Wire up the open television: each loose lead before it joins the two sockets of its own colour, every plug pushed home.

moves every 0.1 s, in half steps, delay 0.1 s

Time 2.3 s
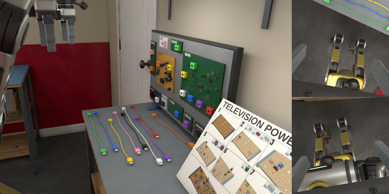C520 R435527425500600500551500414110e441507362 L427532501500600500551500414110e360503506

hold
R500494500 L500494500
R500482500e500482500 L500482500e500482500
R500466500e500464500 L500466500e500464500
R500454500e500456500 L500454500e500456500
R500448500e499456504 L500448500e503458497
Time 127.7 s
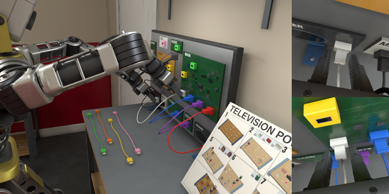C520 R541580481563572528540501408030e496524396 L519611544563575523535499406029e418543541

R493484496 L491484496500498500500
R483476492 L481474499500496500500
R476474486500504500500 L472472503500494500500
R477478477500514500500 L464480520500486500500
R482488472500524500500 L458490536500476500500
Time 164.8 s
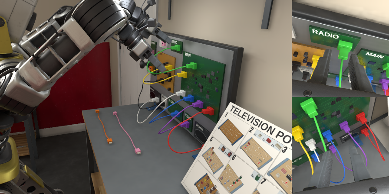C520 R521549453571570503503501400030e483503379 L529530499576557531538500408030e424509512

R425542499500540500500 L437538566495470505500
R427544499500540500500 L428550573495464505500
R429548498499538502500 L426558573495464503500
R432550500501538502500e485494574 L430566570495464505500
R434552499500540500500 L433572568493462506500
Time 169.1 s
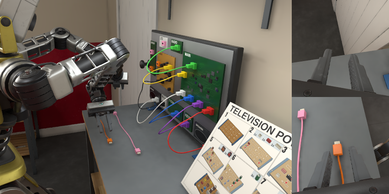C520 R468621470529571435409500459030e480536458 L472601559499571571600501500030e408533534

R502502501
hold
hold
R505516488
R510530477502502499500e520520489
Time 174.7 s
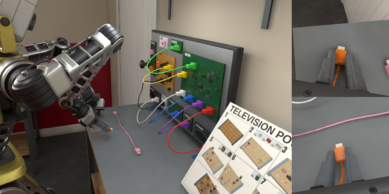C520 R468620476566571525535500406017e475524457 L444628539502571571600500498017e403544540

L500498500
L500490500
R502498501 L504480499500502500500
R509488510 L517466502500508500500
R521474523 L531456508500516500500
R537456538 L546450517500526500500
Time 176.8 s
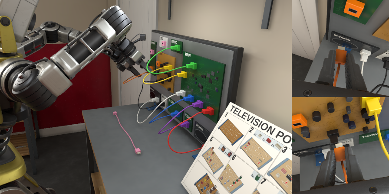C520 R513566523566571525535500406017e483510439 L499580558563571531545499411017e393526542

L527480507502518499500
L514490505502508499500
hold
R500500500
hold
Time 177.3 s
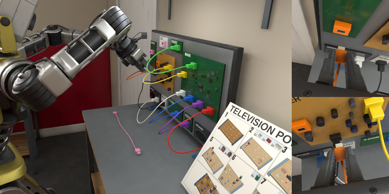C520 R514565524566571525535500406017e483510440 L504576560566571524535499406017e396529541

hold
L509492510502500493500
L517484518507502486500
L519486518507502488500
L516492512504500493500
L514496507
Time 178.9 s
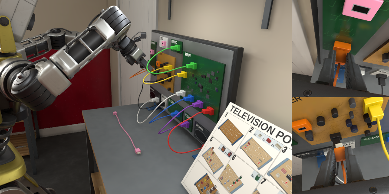C520 R513565523566571525535500406017e483510440 L511574564572565526534500406017e401533539

L504500501
L502500501
hold
hold
L500500500500500500500
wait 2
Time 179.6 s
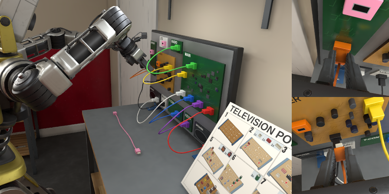C520 R514565524566571525535500406017e483510440 L511574564572564526534500406017e400533540

hold
L500500500500500500513
hold
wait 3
L498494499
L491488498
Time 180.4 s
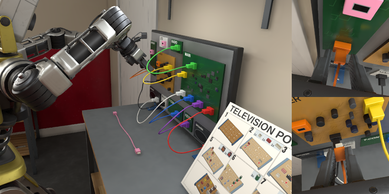C520 R514565524566571525535500406017e483510440 L511574564572564526534500406030e400533540

L479478497
L466474497
R498500515 L446476508
R495500535 L429484521
R491500558 L419492536
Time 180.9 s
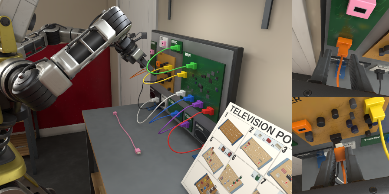C520 R514565525566571525535500406017e482510441 L504568564572564527534500406030e392528544

R489500573 L418498541
R488500565 L434500532
R492500546 L458500522
R498500523 L482500509
R500500508 L494500502
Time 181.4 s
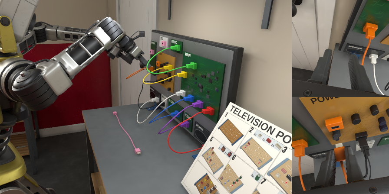C520 R511565540566571524535500406017e474519455 L485567573573563526534500406030e374527550

hold
hold
R512492499499500504500
R522486498496500509500
R525486500496500509500
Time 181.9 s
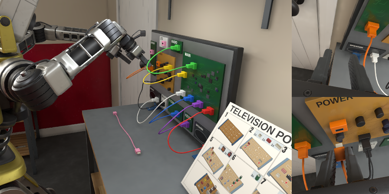C520 R513564541564573524535500406017e474520456 L484567573572564526534500406030e373527550

R521488501498500507500
R515492502499500504500
R513498503
R511500503
R511500503
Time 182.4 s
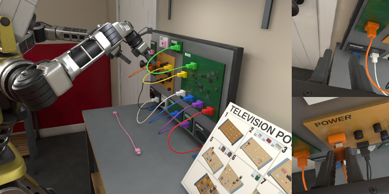C520 R517562541561576523535501406017e474523457 L484567573572564526534500406030e373527550

R513500503
R515500502
R519500503
R526500503
R528500503
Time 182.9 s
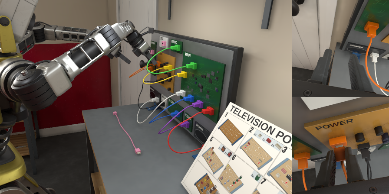C520 R518562542560577523535500406017e473524459 L484567573573564526534500406030e373527550

R528500503
R525500502
hold
R519500501501502496500
R513500501
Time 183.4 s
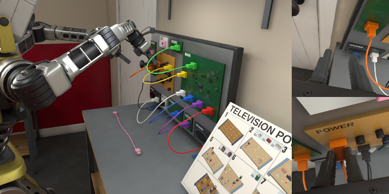C520 R519562542559577523535500406017e472526460 L484567573573564526534500406030e373527550

R509500502
R506500500
hold
hold
R500500500500500500500
hold
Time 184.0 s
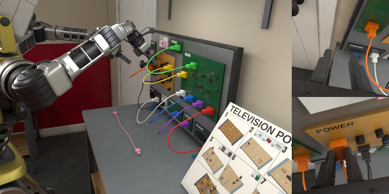C520 R519562542560577522535500406017e472525459 L484567573572564526534500406030e373527551

hold
hold
R500500500500500500513
hold
hold
hold
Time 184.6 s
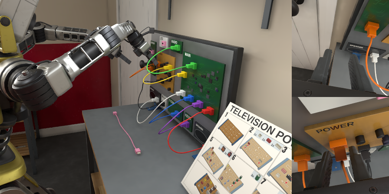C520 R519562542560577522535500406030e472525459 L484567573572564526534500406030e373527550

hold
R498496499 L493504498500496500500
R495488497 L485512492500488500500
R485476492500502500500 L473522482499478502500
R474470482500504500500 L460530473497470503500
R470478467499512498500 L452534469496464501500
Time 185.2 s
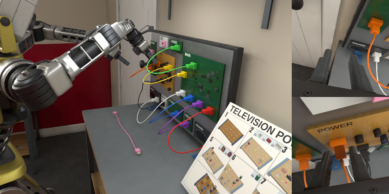C520 R518559541560577522534500406030e472523458 L481570571569564532542500409030e372525550

R474492449499522498500 L451538470498462501500
R476516434499530496500 L449540470498462501500
R477534423497536497500 L448540468496460501500
R476546419497538497500 L448538466497460503500
R476552419497538497500 L448538466497462503500
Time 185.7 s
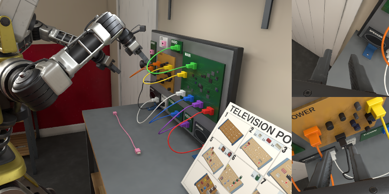C520 R511560527566575508514499401030e475514451 L468580563554566553571498429030e370524550

R479558421497540497500 L448540466497462503500e527498493
R477560421497540497500 L448540466498460501500
R477560421497538495500 L447538464498460501500
R475560422498538494500e504504501 L445538465497462503500
R476560424499540496500e505508503 L445540465497462503500
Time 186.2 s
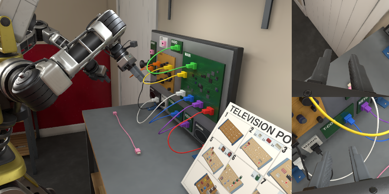C520 R504575505568572483478497402030e478513447 L453590553531567567591498459030e378525548

R476560426497540497500 L447540464497460503500
R476560424497540497500 L447540463497460503500
R474560424499538496500 L447538463498462501500
R472562427499538496500 L449536464498464501500
R474562426497538495500 L453534465497466503500
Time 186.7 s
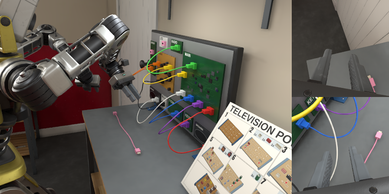C520 R497591485560569458445498417030e481517448 L438601544505570572600499494030e387530547

R474562426497538495500 L464526474499472502500
R473560429499538496500 L475518484498482501500
R475554436499536496500 L487508491498492501500
R479548444499532496500e512524499 L495504495
R483534461499522498500
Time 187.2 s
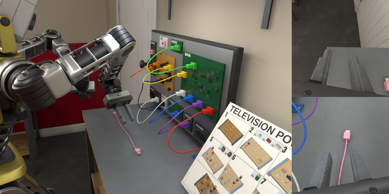C520 R490608466545565439419500441030e486525448 L430607537489571570599500515030e391535546

R490518480500512500500 L500500500
R495508491
hold
hold
hold
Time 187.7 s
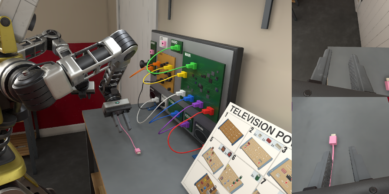C520 R488613460538565434413500450030e487528448 L430607537489571570599500515030e391535546

B500500497
B500500485
B500500470
R502500499 L502500499 B500500462
B500500468
B500500484
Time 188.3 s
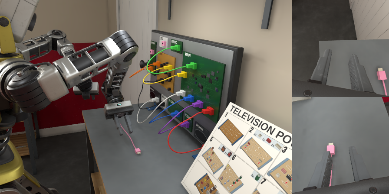C520 R490613452533565431410500457030e488528440 L438607534494571570600500508030e400535545

L498500501
hold
hold
hold
R525526510e516540498 L525526510
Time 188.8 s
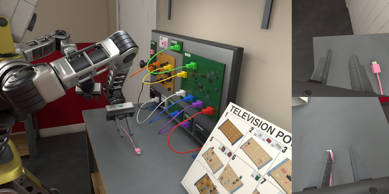C520 R490613449531565430409500459030e488528437 L440607532496571570600500505030e403535545

R546550519e519560501 L546550519500498500500
R543548513e510548506 L543546515
R523528508500498500500 L525526508
R509512504 L509510504
hold
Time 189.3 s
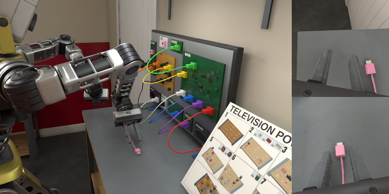C520 R498621452531564430409500459030e491537438 L448615535495571570600501506030e408541543

hold
hold
R505514488e511516489
R510528477e521532478
R508530477
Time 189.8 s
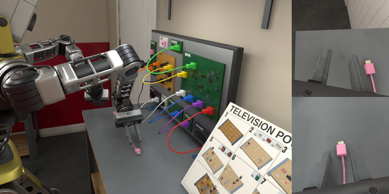C520 R499623451532564430409500458030e491539437 L449615536496571570600500506030e408541543

R505522486
R503510495 L498500501
R501504498
hold
R500502500500500500470
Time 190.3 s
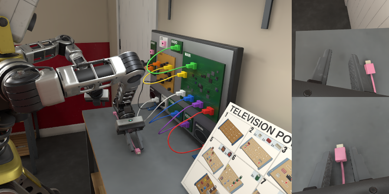C520 R500628448532565430409500459030e494543435 L448615536496571570600500506030e408541543

hold
hold
hold
R500498500
R498492501
R499484502500498500500
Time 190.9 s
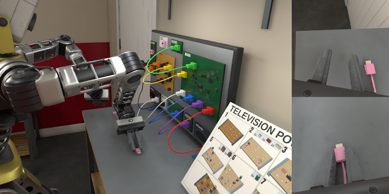C520 R500627448532565431409500459017e494543435 L448616536496571570600500506030e408541543

R501478504500492500500
R503478503500484500500
R503484505499474498500
R505494505499466498500
R505498505498462501500e506498490
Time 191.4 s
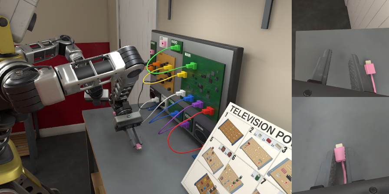C520 R501623449542564436416501445017e493538434 L448615536496571570600500506030e408541543

R505500505500462500500
R503500505500462500500
R502496508500462500500
R498494509500462500500e505492488 L502500499
R496494507500462500500e511504480 L506502498
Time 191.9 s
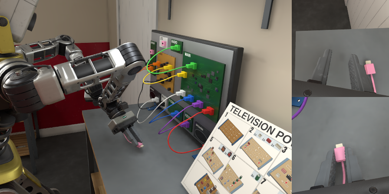C520 R502622451562564455441500419017e494536432 L448615536496571570600500506030e408541543

R494496508500462500500 L520506497
R492494510500462500500 L536512495
R492494510500462500500 L560518490
R492494508500462500500e508496483 L577524486
R492494508500464500500e516506473 L571522487
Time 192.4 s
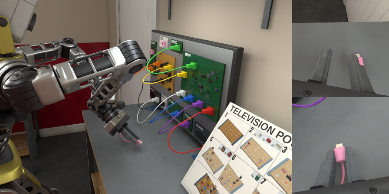C520 R500621453574564480474500403017e495534429 L459619534495571570600501506030e413544539

R492496508500466500500e511502478 L555516489
R494496508500472500500e506498484 L532508496
R495496505500480500500e508502483 L512504499
R497498503500488500500
Re506512490
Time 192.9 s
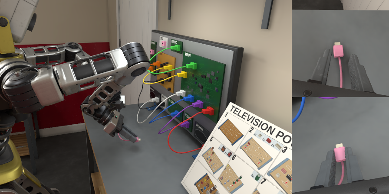C520 R498619455577564500499500400017e497534424 L468622532495571570600501506030e420548532

hold
hold
hold
hold
L498508507502486499500
L496516516502472499500
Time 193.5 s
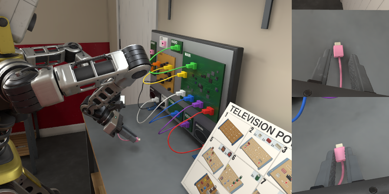C520 R498619455577564500500500400017e498536423 L468622532496571570600500506030e420548532

L496520518500472500500
L496522516499482498500
L497518511499492498500
L498516509500498500500
hold
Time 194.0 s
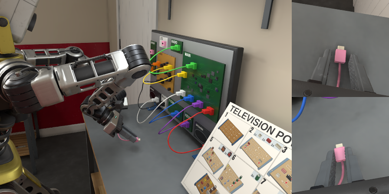C520 R498619455577564500500500400017e498536423 L467627536483571569597499524030e421554530

L501504502
hold
L500500500500500500470
hold
hold
